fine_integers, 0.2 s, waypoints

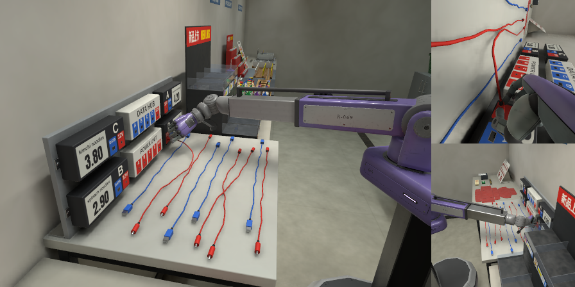R 734 -494 899, 71 -38 -59, 44 90 -5, 0, tips 21 35 106, 20 58 104, 7 32 70, -8 29 64, -18 31 56. Base. Camera 779 632 1354, -19 -90 -39, -98 20 2
73400,-49417,89939,4746,21631,-3049,0,2108,3515,10622,1998,5805,10377,701,3224,7024,-829,2876,6411,-1792,3091,5646,0,0,0

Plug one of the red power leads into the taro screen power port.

73306,-49390,89897,4731,21641,-3043,0,2106,3421,10508,1931,5717,10293,690,3220,7085,-899,2884,6411,-1821,3100,5669,-75,11,-4
